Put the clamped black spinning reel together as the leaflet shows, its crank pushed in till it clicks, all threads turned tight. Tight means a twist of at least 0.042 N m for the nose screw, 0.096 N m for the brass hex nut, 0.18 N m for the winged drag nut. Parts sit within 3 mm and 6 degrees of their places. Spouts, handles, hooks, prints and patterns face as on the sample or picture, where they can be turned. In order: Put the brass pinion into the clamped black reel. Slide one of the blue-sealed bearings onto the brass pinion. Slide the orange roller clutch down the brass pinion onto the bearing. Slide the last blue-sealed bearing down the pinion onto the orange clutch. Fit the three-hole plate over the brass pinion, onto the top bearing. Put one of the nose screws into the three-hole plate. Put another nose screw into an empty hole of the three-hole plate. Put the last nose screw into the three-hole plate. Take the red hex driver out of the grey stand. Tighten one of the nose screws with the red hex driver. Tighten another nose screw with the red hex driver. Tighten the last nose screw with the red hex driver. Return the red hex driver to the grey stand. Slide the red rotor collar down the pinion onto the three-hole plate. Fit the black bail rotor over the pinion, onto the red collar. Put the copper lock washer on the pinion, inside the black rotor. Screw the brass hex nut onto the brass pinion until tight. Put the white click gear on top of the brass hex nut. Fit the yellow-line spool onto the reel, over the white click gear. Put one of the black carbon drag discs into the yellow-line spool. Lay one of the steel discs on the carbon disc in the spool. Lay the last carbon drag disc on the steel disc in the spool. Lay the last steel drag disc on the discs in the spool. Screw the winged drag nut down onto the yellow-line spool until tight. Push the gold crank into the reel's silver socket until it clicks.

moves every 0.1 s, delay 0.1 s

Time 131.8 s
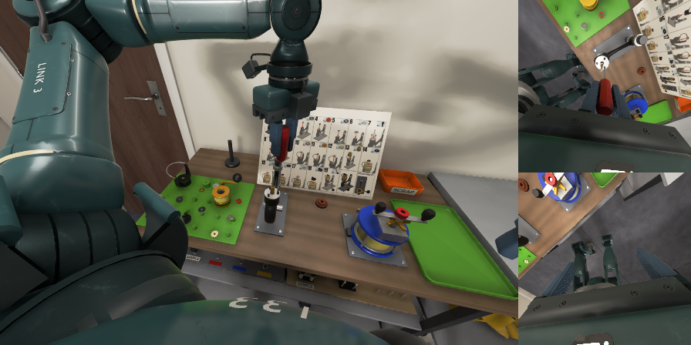C540 R576546263500600500579500439110e617504202 L513555330500600500584500554023e438502332 E537540

L500502500501542500500e500506504
L500502500501552500500
L500502501500554501500
L500502501500553500500e501509505
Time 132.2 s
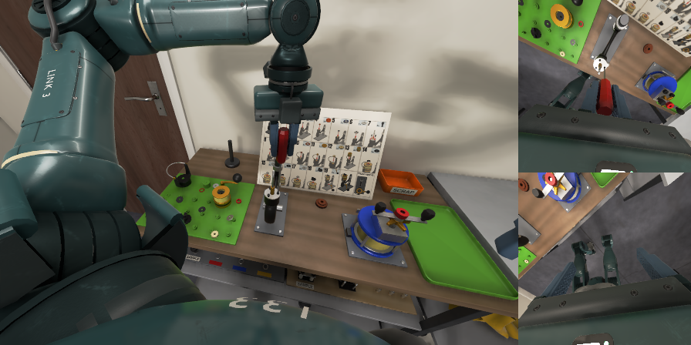C540 R576546263500600500579500439110e617504202 L514555330500600500600500494023e438505334 E537540

L499502501500553500500
L499502501500554500500
L500502501500554500500e501508504
L500502501501554500500
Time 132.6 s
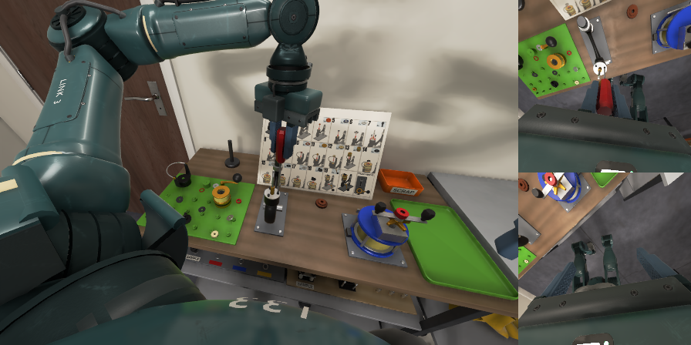C540 R576546263500600500579500439110e617504202 L513555330500600499564499423023e439509336 E537540

L500502501501554500500
L500502501501554500500e502508504
L500502501501553500500
L500502501501554500500e502506503
